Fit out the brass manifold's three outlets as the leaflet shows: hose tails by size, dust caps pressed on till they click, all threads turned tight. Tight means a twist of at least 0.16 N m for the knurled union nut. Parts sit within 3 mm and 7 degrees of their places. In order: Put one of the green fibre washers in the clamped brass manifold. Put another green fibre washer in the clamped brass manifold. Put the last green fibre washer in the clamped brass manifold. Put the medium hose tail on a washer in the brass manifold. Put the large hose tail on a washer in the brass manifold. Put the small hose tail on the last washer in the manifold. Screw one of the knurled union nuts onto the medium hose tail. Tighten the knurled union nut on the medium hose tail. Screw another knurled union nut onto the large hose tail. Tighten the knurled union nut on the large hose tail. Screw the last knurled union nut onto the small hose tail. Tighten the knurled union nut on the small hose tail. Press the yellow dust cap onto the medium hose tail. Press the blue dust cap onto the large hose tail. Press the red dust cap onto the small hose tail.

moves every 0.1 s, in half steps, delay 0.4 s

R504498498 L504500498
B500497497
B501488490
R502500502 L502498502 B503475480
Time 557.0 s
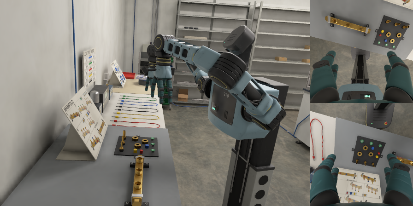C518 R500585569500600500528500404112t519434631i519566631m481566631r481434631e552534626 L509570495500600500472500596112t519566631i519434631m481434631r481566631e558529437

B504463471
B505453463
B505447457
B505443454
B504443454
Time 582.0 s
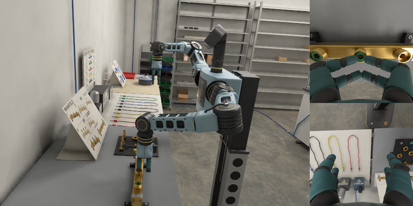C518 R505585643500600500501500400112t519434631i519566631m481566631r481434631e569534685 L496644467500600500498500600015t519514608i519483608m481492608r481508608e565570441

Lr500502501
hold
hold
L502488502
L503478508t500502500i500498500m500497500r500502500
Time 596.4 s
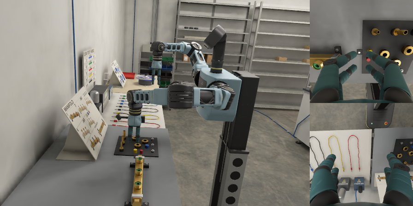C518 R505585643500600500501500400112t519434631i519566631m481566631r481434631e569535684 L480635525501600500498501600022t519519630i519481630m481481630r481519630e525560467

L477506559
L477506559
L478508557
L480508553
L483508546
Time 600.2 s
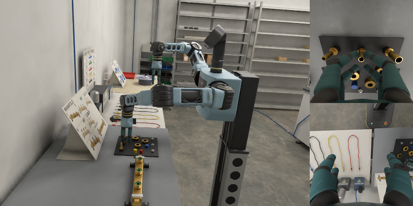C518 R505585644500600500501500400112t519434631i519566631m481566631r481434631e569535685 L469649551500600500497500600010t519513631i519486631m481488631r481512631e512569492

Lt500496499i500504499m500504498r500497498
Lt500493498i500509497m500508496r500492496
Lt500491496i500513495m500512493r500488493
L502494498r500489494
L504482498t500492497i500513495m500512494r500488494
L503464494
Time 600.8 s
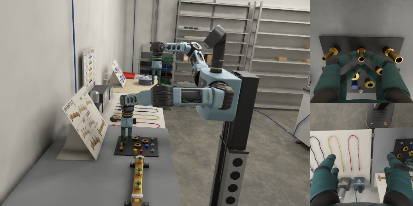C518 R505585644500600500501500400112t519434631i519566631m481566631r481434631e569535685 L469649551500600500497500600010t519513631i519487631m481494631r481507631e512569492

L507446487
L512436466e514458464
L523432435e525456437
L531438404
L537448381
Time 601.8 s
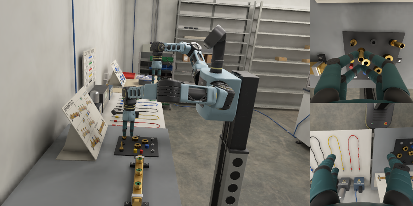C518 R505585644501600500501500400112t519434631i519566631m481566631r481434631e569535685 L473634535499600500497500600008t519512631i519488631m481495630r481506630e521559473

L543484364e592508425
L542486362
L544488362
L545492364
L545494364
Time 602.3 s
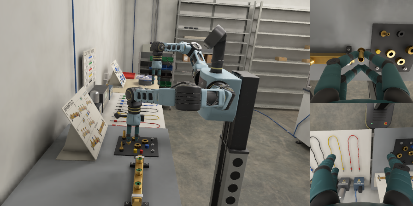C518 R505585643501600500501500400112t519434631i519566631m481566631r481434631e569535685 L482629507499600500497500600008t519512631i519488631m481495630r481506630e539560453

L543496364
L542496362
L543498364
L541502370
L537504383
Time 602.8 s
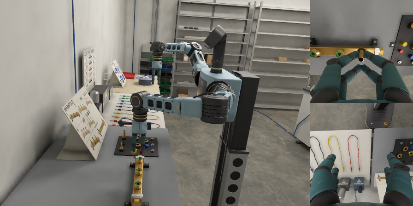C518 R505585643500600500501500400112t519434631i519566631m481566631r481434631e569535685 L490627479499600501497499600008t519512631i519488631m481495630r481506630e560565442

L533506400
L525506423
L520506445
L514504466
L508502483
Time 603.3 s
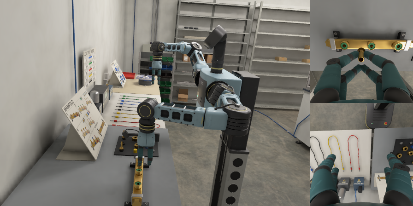C518 R505585643500600500501500400112t519434631i519566631m481566631r481434631e569535684 L498627453500600501497499600008t519512631i519488631m481495630r481506630e574571440

hold
hold
hold
hold
hold
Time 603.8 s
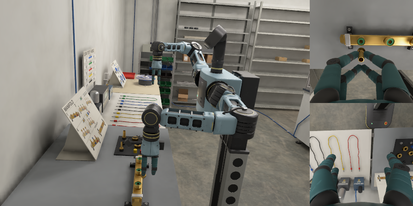C518 R505585643500600500501500400112t519434631i519566631m481566631r481434631e569535684 L501628444500600500497500600008t519512631i519488631m481495630r481506630e578572440

L502498504
hold
L500498504
hold
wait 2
L496502500
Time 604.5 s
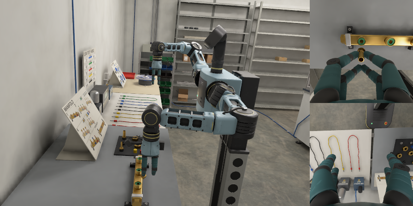C518 R505585643500600500501500400112t519434631i519566631m481566631r481434631e569535684 L501628444500600500497500600008t519512631i519488631m481495630r481506630e577572440

L490508501
L482514500
L480518500
L482520500
L488520501
L494518501
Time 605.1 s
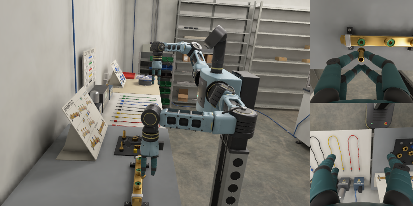C518 R505585643500600500501500400112t519434631i519566631m481566631r481434631e569535684 L500629444500600500497500600008t519512631i519488631m481495630r481506630e576572440

L500514500
L502512500
L502512502
L502512502i500514494
L502510502
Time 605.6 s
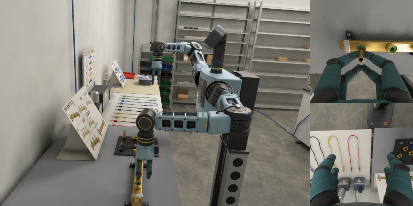C518 R505585643500600500501500400112t519434631i519566631m481566631r481434631e569535684 L496633444500600500497500600008t519512631i519488631m481495630r481506630e572571440

L502510502
L502510502
hold
hold
hold
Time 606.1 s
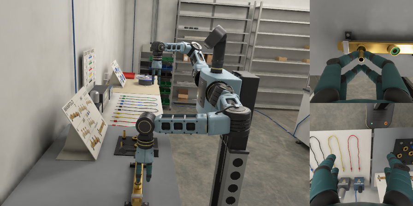C518 R505585643500600500501500400112t519434631i519566631m481566631r481434631e569535684 L496636444500600500497500600008t519512631i519488630m481495630r481506630e572571440

Lt500496499i500507498m500506498r500494498
Lt500501500i500501500m500499500r500499500
Lt500502500i500498500m500498500r500502500
Lt500504500i500496500m500496500r500504500
Lt500506500i500494500m500491500r500509500
Lt500504500m500491500
Lt500501500i500499500r500507500
hold
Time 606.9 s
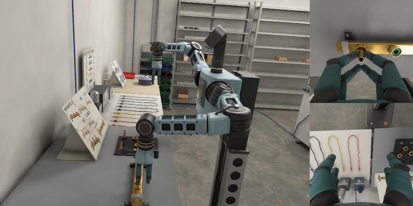C518 R505585643500600500501500400112t519434631i519566631m481566631r481434631e569535684 L496637444500600500497500600012t519514631i519486631m481492631r481508631e572571440

L502492500m500498500
L502482500
L501464506t500505500i500496500m500495500r500505500
L500444514
L494432537
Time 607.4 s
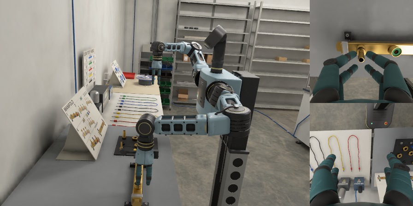C518 R505585643500600500501500400112t519434631i519566631m481566631r481434631e569535684 L496637444500600500497500600019t519518631i519482631m481483631r481517631e572571440

L486428568t500501500
L480438601
L474454626e445470510
L472470638e435464516
L470484644e424460521
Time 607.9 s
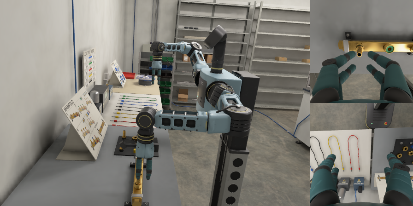C518 R505585643500600500501500400112t519434631i519566631m481566631r481434631e569535684 L496628447500600500497500600027t519522631i519479631m481479631r481522631e572570440

L470496644e419460528
L473504646
L472510644
L473514646
L471518646
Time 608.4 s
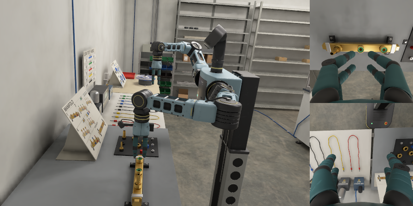C518 R505585643501600500501500400112t519434631i519566631m481566631r481434631e569535684 L490620473500600499497501600028t519522631i519478631m481478631r481522631e558563443

L471520646e402478574
L470524644e405480584
L472526644
L472528642
L472530642
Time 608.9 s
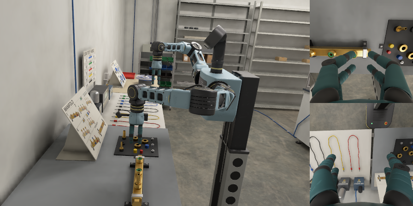C518 R505585643500600500501500400112t519434631i519566631m481566631r481434631e569535684 L483622502500600499497501600028t519522631i519478631m481478631r481522631e538558454

L470532642
L470534642
L472536638
L473536634
L476534620
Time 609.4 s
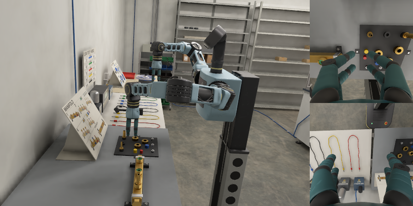C518 R505585644500600500501500400112t519434631i519566631m481566631r481434631e569535684 L477628531501600499497501600028t519522631i519478631m481478631r481522631e520557475

L480530603
L485524578
L490518553
L494514531
hold
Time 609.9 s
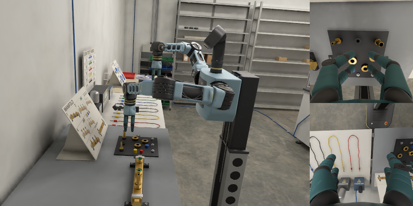C518 R505585644500600500501500400112t519434631i519566631m481566631r481434631e569535684 L471635559501600499497501600028t519522631i519478631m481478631r481522631e511563499

hold
L502500500
hold
hold
L502498498
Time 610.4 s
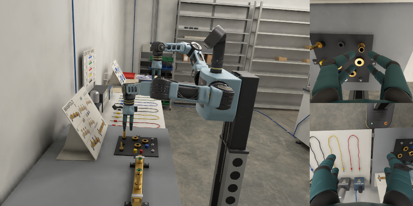C518 R505585644500600500501500400112t519434631i519566631m481566631r481434631e569535684 L469638568500600500497501600028t519522631i519478631m481478631r481522631e510565506

hold
L501498494
hold
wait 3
L502508498e501496506
L502516498e499504508
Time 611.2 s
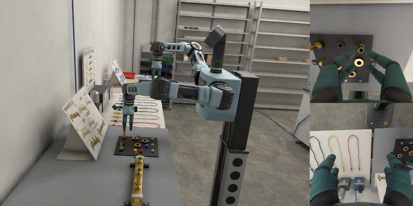C518 R505585644500600500501500400112t519434631i519566631m481566631r481434631e569535684 L468638568500600500497500600028t519522631i519478631m481478631r481522631e510565506

L500526496
L500532496
L502538496
L502538498
L502532498
L502526498t500495500i500505500m500505500r500496500
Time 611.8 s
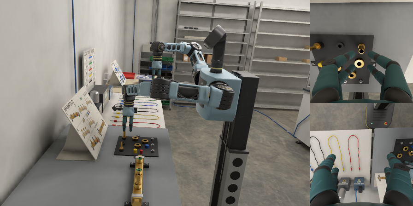C518 R505585644500600500501500400112t519434631i519566631m481566631r481434631e569535685 L468641568500600500497500600028t519522631i519478631m481478631r481522631e510566507

L502516498
L504510500t500495500r500496500
Lt500495500i500505500m500505500r500496500
Lt500495500i500505500m500505500r500496500
L502500498t500495500m500505500r500496500
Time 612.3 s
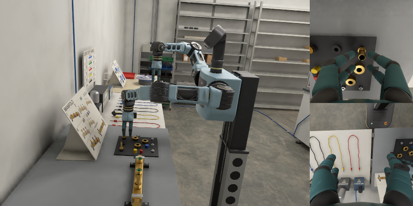C518 R505585644500600500501500400112t519434631i519566631m481566631r481434631e569535685 L468648568500600500497500600023t519520631i519480631m481480631r481520631e510570508

Lt500500499i500499500m500505500r500496500
Lt500501499m500505500r500496500
Lm500505500r500496500
Li500501500m500505500r500496500
Lt500501500m500505500r500496500
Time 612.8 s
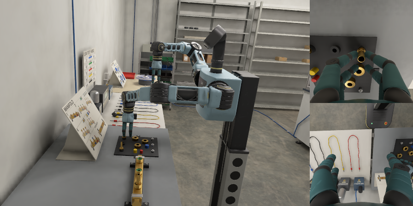C518 R505585644500600500501500400112t519434631i519566631m481566631r481434631e569535685 L468649568500600500497500600013t519514632i519485631m481487631r481515631e510570508

Lr500496500
Lr500496500
L502492498r500495500
L504482498t500498499i500505498m500505497r500496498
L505466489t500494498i500511496m500510495r500492495
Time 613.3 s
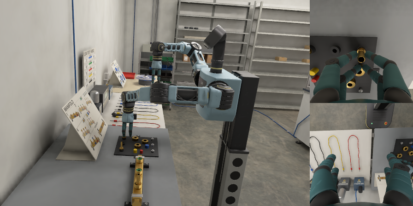C518 R505585644500600500501500400112t519434631i519566631m481566631r481434631e569535685 L468649568500600500497500600015t519516631i519484631m481494631r481509631e510570508

L509454475t500492497i500514494m500514493r500488493
L516446448i500512495
L529450416t500492498i500511496
L535454389
L541460370
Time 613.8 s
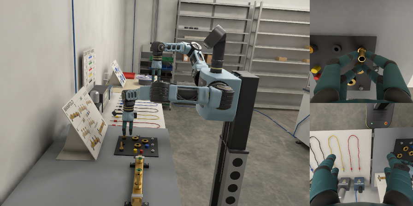C518 R505585644501600500501500400112t519434631i519566631m481566631r481434631e569535685 L468645567500600500497500600011t519515630i519487630m481495631r481507630e510568506

L544466362
L546470360e558476376
L546472360e567478383
L544474360
L544476360
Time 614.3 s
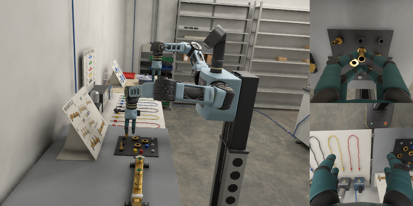C518 R505585644501600500501500400112t519434631i519566631m481566631r481434631e569535685 L475636546499600500497500600011t519514630i519487631m481496631r481507630e515560483

L546478358
L546480358
L546482358
L546484358
L546486358
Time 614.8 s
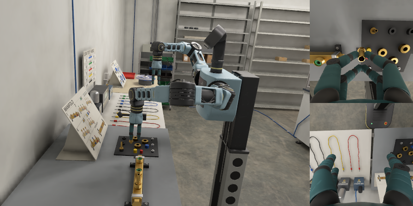C518 R505585644501600500501500400112t519434631i519566631m481566631r481434631e569535685 L484631517499600501497499600011t519514631i519487631m481496631r481507630e532558459

L546488360
L545492366
L540494379
L534498395
L527502418
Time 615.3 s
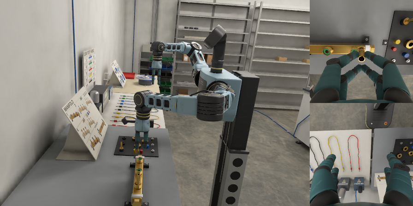C518 R505585643501600500501500400112t519434631i519566631m481566631r481434631e569535685 L493628489499600501497499600011t519514631i519487631m481496631r481507630e555564444

L519504441
L512502464
L508500483
hold
hold
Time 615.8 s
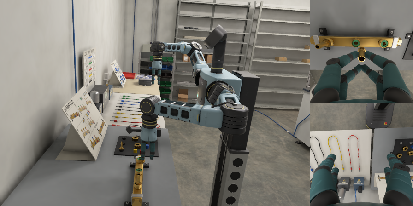C518 R505585643500600500501500400112t519434631i519566631m481566631r481434631e569534684 L499627468500600501497499600011t519514631i519487631m481496631r481507630e571570440

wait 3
L502500502
hold
L502500504
hold
L502498502
hold
hold
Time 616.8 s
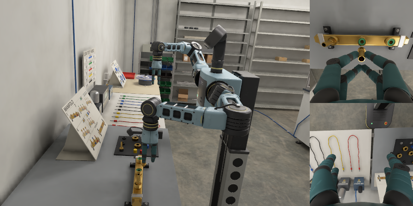C518 R505585643500600500501500400112t519434631i519566631m481566631r481434631e569534684 L500628466500600500497500600011t519514631i519487631m481496631r481507630e572570440

L494502501
L486506500502500498500
L480512500502500496500
L478516499501500494500
L482518500
L488518499
L496516500
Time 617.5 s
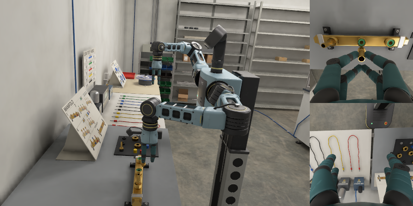C518 R505585643500600500501500400112t519434631i519566631m481566631r481434631e569534684 L499628466501600500497500600011t519514631i519487631m481496631r481507630e569569440

L500512500
L502510500
L502510500
L502510502
L502510502
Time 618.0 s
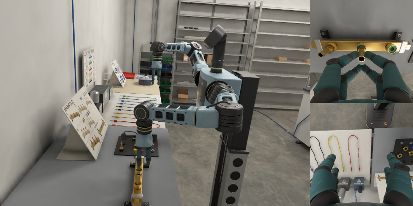C518 R505585643500600500501500400112t519434631i519566631m481566631r481434631e569535684 L495632466504600501497499600011t519514631i519487631m481496631r481507630e566569441

L502510502
L502508500
L502506500
hold
hold
